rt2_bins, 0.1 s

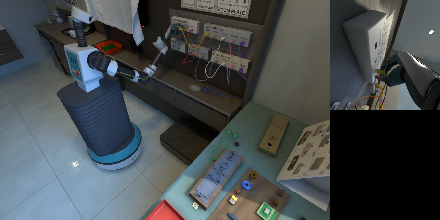R 624 -435 1170, 40 -92 -1, 0 0 100, 6, tips 15 35 124, 24 57 125, 5 56 125, -10 40 60, -21 40 55. Base. Camera -471 -1239 1643, 52 51 -68, 65 -76 -7

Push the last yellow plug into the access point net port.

0 128 128 128 128 128 128 255 129 133 126 127 126 127 128 127 127 128 128 128 128 128 128 128 128 128
